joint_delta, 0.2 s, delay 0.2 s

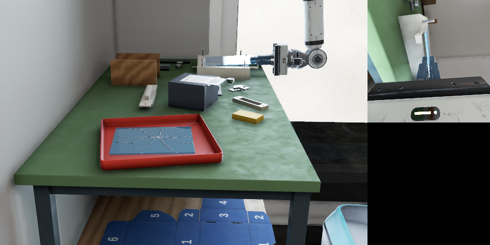R joints 27 55 133 -31 -94 86, 581 -135 49, 100 7 -5, 5 0 100, 3. Torso joints 484. Base. Camera 672 1506 402, 9 -93 -34, -99 -10 0

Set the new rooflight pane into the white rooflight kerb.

R501528486494464492497 B500500500
